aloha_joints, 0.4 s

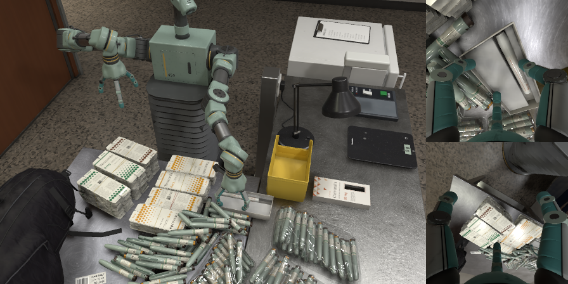R joints 122 32 -87 99 -108 133 113, 428 -141 1080, 0 0 -100, 0 100 0, 142, tips 0 -82 147, 71 41 147, -71 41 147. L joints 96 1 112 35 38 99 117, 656 384 824, 0 0 -100, -100 -1 0, 85, tips 0 51 147, 44 -25 147, -44 -25 147. Torso joints 232. Camera 1561 576 1995, -70 -21 -68, -25 97 -3
[1.683, 0.024, 1.957, 0.606, 0.657, 1.730, 2.035, 0.60, 0.000, 0.051, 0.147, 0.044, -0.025, 0.147, -0.044, -0.025, 0.147, 2.132, 0.557, -1.510, 1.722, -1.887, 2.318, 1.971, 1.00, 0.000, -0.082, 0.147, 0.071, 0.041, 0.147, -0.071, 0.041, 0.147, 0.232]

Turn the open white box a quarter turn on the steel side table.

[1.677, 0.025, 1.957, 0.604, 0.662, 1.724, 2.038, 0.62, 0.000, 0.053, 0.147, 0.045, -0.026, 0.147, -0.045, -0.026, 0.147, 2.132, 0.557, -1.511, 1.722, -1.887, 2.318, 1.971, 1.00, 0.000, -0.082, 0.147, 0.071, 0.041, 0.147, -0.071, 0.041, 0.147, 0.232]
